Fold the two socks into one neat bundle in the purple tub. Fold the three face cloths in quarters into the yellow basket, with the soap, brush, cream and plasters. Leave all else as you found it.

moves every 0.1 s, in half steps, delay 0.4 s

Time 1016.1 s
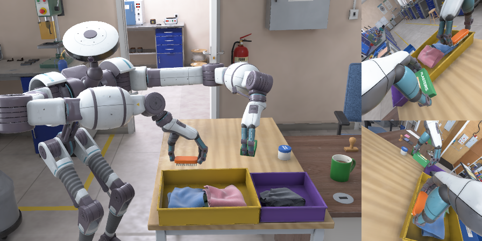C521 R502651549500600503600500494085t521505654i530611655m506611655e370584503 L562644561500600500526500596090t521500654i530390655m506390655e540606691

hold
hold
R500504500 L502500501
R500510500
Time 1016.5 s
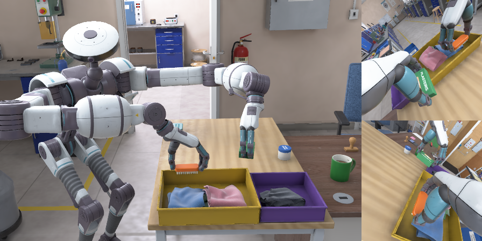C521 R502654544500600504600500500085t521505654i530611655m506611655e368587502 L560644558500600500523500597090t522500654i530390655m506390655e540605689

R500518500
R501522503497500501500
R501526503
R501528503e504504500
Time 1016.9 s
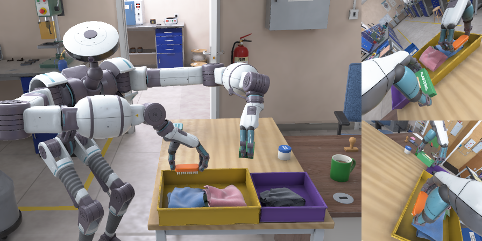C521 R502655544500600504600500500085t521505654i530611655m506611655e368588502 L560644558500600500523500597090t522500654i530390655m506390655e540605689

R499532502
R499532502
R499526502497500501500
R499524502
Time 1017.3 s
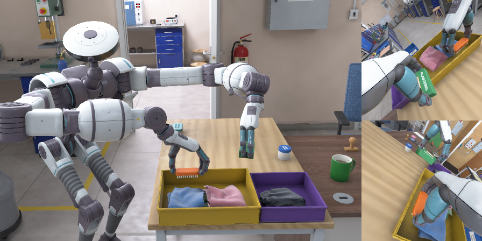C521 R503660545500600503600500500085t521505654i530611655m506611655e369589502 L560644558500600500523500597090t522500654i530390655m506390655e540605689

R501518503
R502514501
R500508500
hold
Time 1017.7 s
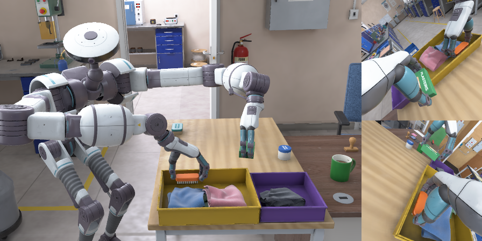C521 R502666545499600502600501500085t521505654i530611655m506611655e371592502 L560644558500600500523500597090t522500654i530390655m506390655e540606689

Lt499488501
hold
hold
R500504500
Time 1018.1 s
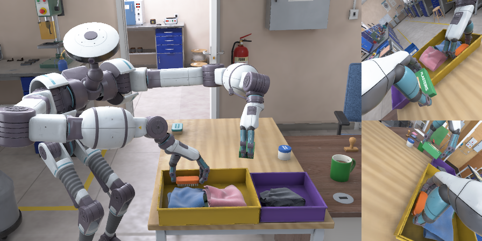C521 R502668545499600502600501500085t521505654i530611655m506611655e371593502 L560644558500600500523500597090t522500654i530390655m506390655e540606689

R500508500
R500510500
R500508500
R500510500
R500510500
R500510500
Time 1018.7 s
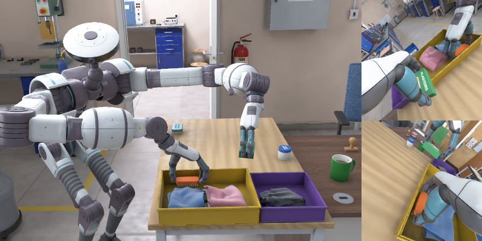C521 R502669545499600502600501500085t521505654i530611655m506611655e371593502 L560644558500600500523500597090t521500654i530390655m506389655e540606689

R500510500
R500510500
R500510500
R500508500
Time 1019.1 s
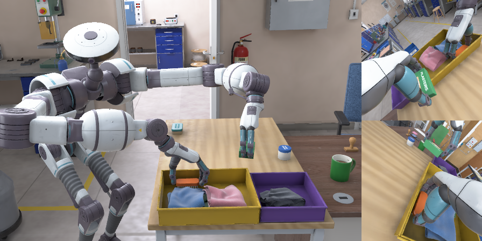C521 R503671545499600502600501500085t521505654i530611655m506611655e371595502 L560644558500600500523500597090t521500654i530390655m506389655e540606689

R500500500
hold
hold
hold
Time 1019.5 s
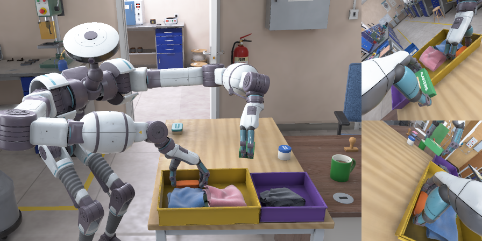C521 R503673545499600502600501500085t521505654i530611655m506611655e371596501 L560644558500600500523500597090t521500654i530390655m506389655e540606689

hold
hold
Rt501513500m500495500
Rt501506500i500496500m500498500
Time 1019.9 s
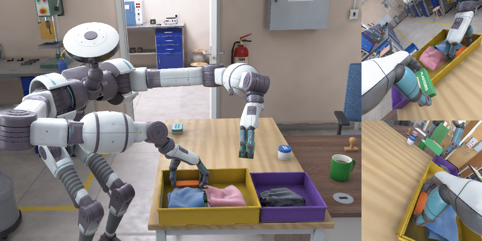C521 R503673545499600502600501500085t521505654i530611655m506611655e371596501 L560644558500600500523500597090t521500654i530390655m506389655e540606689

Rt499500500i500501500m500500501
Rt500499500m500501500
Ri500501500m500501500
Rt500499500i500501500m500501499
Rt500499500i500502500m500502500
Rt500495500i500506500m500506500
Rt500494500
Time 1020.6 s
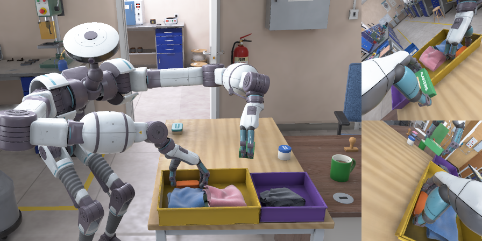C521 R503673545499600502600501500088t521503653i530612655m506613655e371596501 L560644558500600500523500597090t521500654i530390655m506389655e540606689

Rt500496500
hold
hold
R499498502
R499496502
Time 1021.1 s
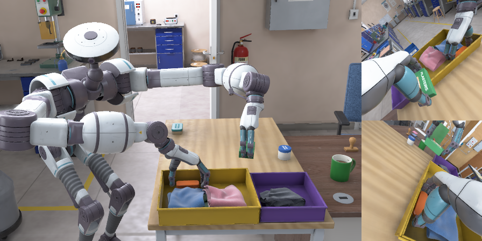C521 R503673545499600502600501500100t521497653i530618655m506619655e371596501 L560644558500600500523500597090t521500654i530390655m506389655e540606689

R500494500 Lt501488501m500505499
hold
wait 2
R500490500
R500478500 L498500499
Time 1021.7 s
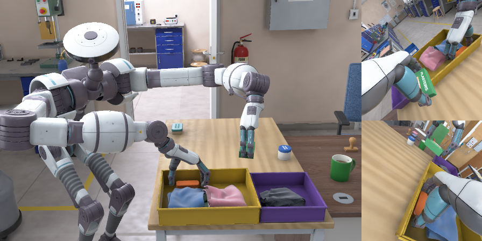C521 R502672545499600502600501500100t521497653i530618655m506619655e371595501 L560644558500600500523500597089t522500654i530390655m506390654e540606689

R500464500 L496500495
R498456499501502498500 L493498492
R497444496e489474504 L490498488
R494436495503504499500e487466504 L488500485500498500500
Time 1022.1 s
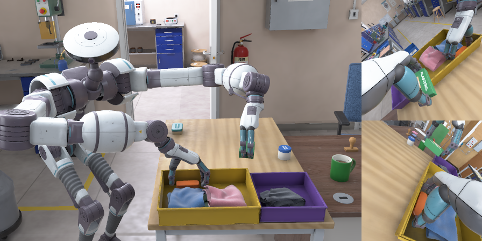C521 R503671545499600502600501500100t521498653i530618655m506619655e371594501 L560644558500600500523500597089t522500654i530390655m506390654e540606689

R488432492504506500500 L482500482500496500500
R481438493504508500500 L480500478500494500500
R474448489504510500500 L476498472498494499500
R470456489504510500500 L472500468496494498500
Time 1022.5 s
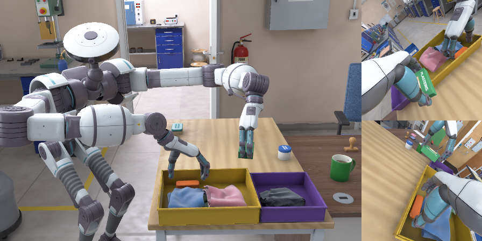C521 R502659544500600502600500498100t521498653i530618655m506619655e369590502 L558644556500600500523500597089t522500654i530390655m506390654e540606688

R463464488504512500500 L466502465e497494483
R458470490504514502500 L459502461496494500500e497490483
R452474489502514501500e448484501 L452500458496494500500
R446476488503514499500 L446502457496494500500
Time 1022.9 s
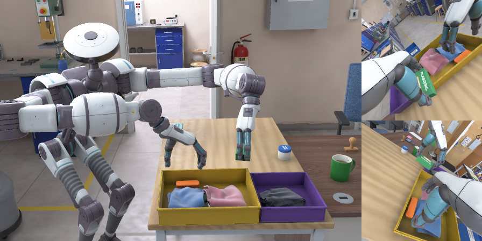C521 R497648543501600505600499492100t521498653i530618655m506619655e362586502 L554644550500600499519501598089t522500654i530390655m506390654e539605685

R442478486503514499500 L444500456496494500500
R439480487504514500500 L442502455494494499500
R439484487504512502500 L443502458494494499500
R440486490504514502500e439500505 L443504462496494500500e495490475
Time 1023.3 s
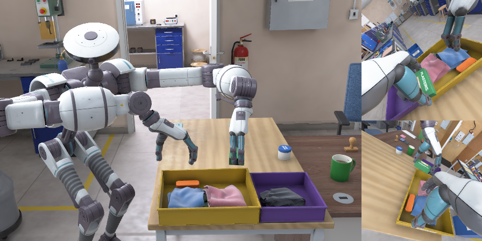C521 R488642540502600507598499482100t521498653i530618655m506619655e351584502 L545644542500600497515503599089t522500654i530390655m506390654e539604680

R444488492502514501500e443498507 L443506466496494498500e494486477
R445490494502516501500 L444506469495496497500e495490479
R443490493500516500500e448518505 L445510472495496497500e496498482
R443492493500518500500e449530503 L444516474494496499500e497502480
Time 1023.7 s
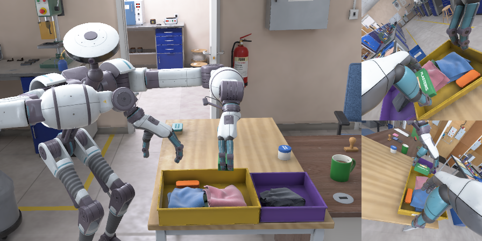C521 R477639538503600509597500474100t521498653i530618655m506619655e338585502 L534645534501600494511506599089t522500654i530390655m506390654e538603675

R443494493499518502500e451526504 L441520475494494499500t499488501e497500485
R445494494499518502500e453516508 L444520478495494497500
R449494499501514503500e457508510 L446520482495496497500
R453498499502512501500 L454520485495496497500
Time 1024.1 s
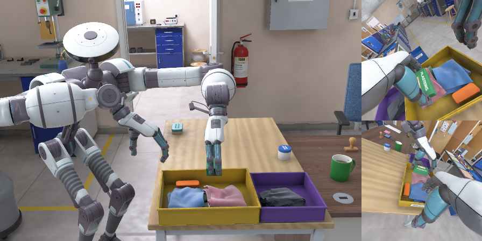C521 R464636537505599510592499461100t521498653i530618655m506619655e327588503 L521647527503600491507509599089t522500654i530390655m506390654e537602671

R465498498500510500500 L463516488
R474500498499508502500 L472512493497498501500
R487500500
L496502500
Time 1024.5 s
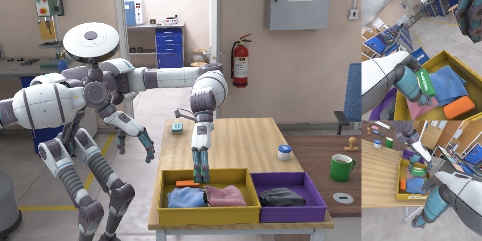C521 R454635536505599509588500452100t521498653i530618655m506619655e317591505 L511651523504599488504512599089t521500654i530390655m506389654e536602667

hold
hold
R498500499500502500500 L500504500
L501508498501500498500
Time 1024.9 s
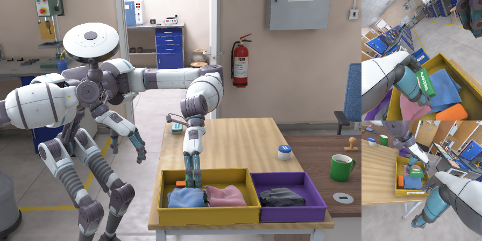C521 R450635536505599509586500448100t521498653i530618655m506619655e314592506 L507653522504599486502514599089t521500654i530390655m506389654e536603666

R500500500 L501516498
L500520500
L500524500
L500522500e499502497
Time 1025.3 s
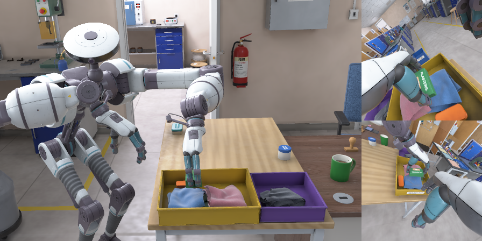C521 R449635536505599509585500448100t521498653i530618655m506619655e314592506 L507653522504599486502514599089t521500654i530390655m506389654e536603666

Re501508498 L498524499503500499500e498502495
L498522499e498504495
L498518499
L501510498
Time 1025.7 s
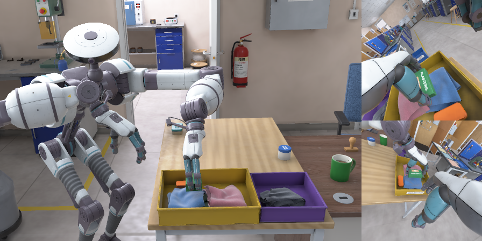C521 R450635536505599509585500448100t521498653i530618655m506619655e314592506 L507658522505599486502513599089t521500654i530390655m506389654e536605666

L502506501
hold
hold
hold
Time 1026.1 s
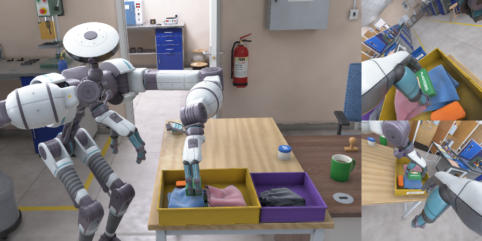C521 R450635536505599509585500448100t521498653i530618655m506619655e315593506 L507661522506599488502512599089t521500654i530390655m506389654e535606665

L500502500
L500506500
L500510500
L500510500
L498510499t501487501
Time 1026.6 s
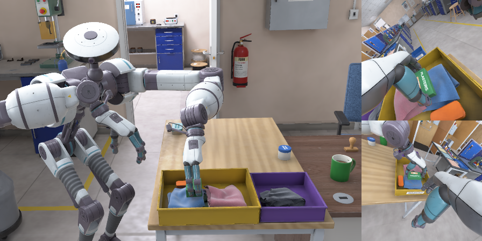C521 R450635536505599509585500448100t521498653i530618655m506619655e315593506 L507662522506599487503512599089t521500654i530390655m506389654e535606665

L498510499
L500510500
L500510500
L500512500
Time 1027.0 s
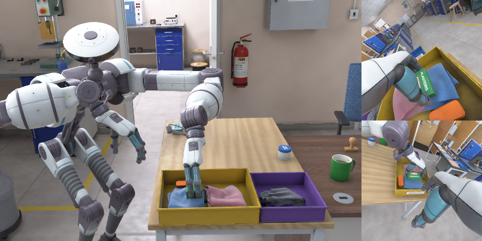C521 R450635536505599509585500448100t521498653i530618655m506619655e315593506 L507664522506599487502512599089t521500654i530390655m506389654e535608665

L500512500
L500512500
L500510500
L500512500
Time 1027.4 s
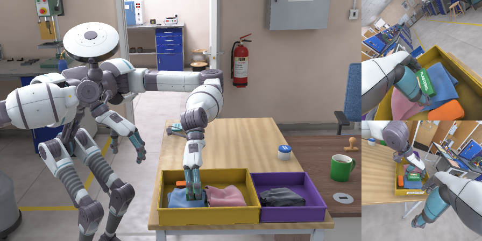C521 R450635536505599509585500448100t521498653i530618655m506619655e315593506 L507666522506599487503512599089t522499654i530390654m506389654e535609665

L500498500
hold
hold
hold
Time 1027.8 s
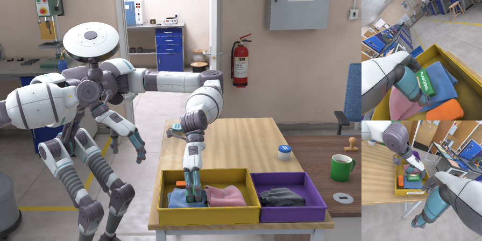C521 R450635536505599509585500448100t521498653i530618655m506619655e315593506 L507668521506599487503513599089t522499654i530390654m506389654e535610665

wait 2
Lt500490501i500506501
Lt500496500i500503500m500502500
Lt500501500i500500499m500499500
Li500499500
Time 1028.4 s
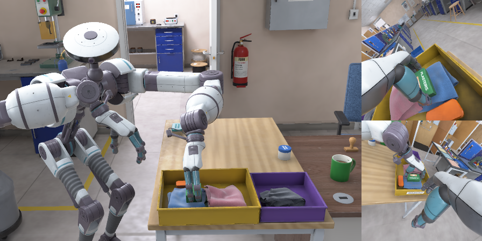C521 R450635536505599509585500448100t521498653i530618655m506619655e315593506 L507667522506599487503512599089t522499654i530390654m506389654e535610665

Lm500499500
Lt500500501i500499500m500499500
Lt500502500i500498500m500498500
Lt500505500i500494500m500493500
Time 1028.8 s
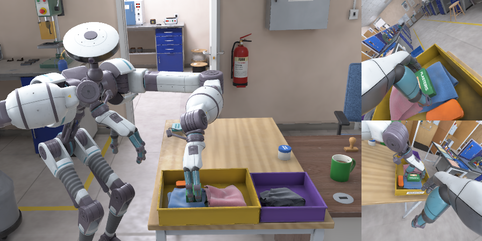C521 R450635536505599509585500448100t521498653i530618655m506619655e315593506 L507667522506599487503512599093t522501654i530388654m506388654e535610665

Lt500506499i500491500m500491500
Li500494500m500494500
hold
Lt500500499
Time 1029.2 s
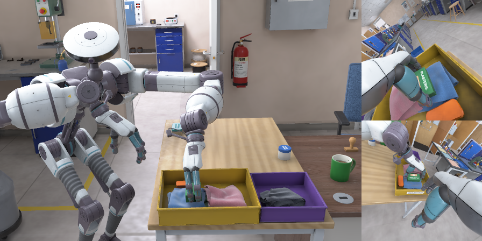C521 R450635536505599509585500448100t521498653i530618655m506619655e315593506 L507667522506599488502512599098t521503654i530385654m506385654e535610665

Lt500499500
hold
Lt500499500
hold
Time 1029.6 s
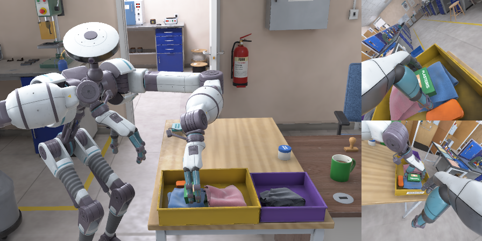C521 R450635536505599509585500448100t521498653i530618655m506619655e315593506 L507667522506599487502512599108t521507653i530379654m506379654e535610665

Lt500499500
hold
L500494500
L500484500
L500468500
L500456500
L500448500
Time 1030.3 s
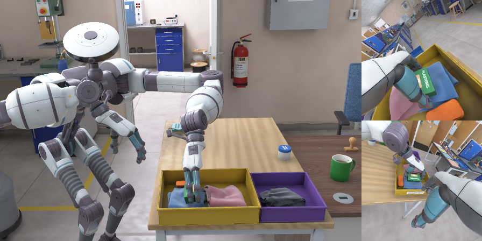C521 R450635536505599509585500448100t521498653i530618655m506619655e315593506 L507667522506599488502512599106t522506653i530379654m506379654e535610665

L500446500502500501500e498468499
L500446500e497466496
L500446500e497468501
L500458500
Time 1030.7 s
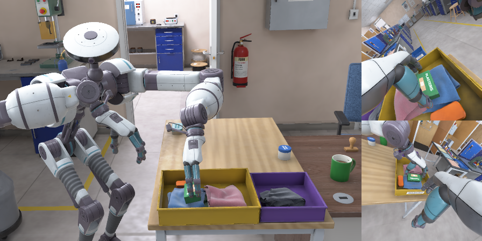C521 R450635536505599509585500448100t521498653i530618655m506619655e315593506 L507658522506599487503512599106t522506653i530379654m506379654e535606665

L500468500
L500488500
hold
hold
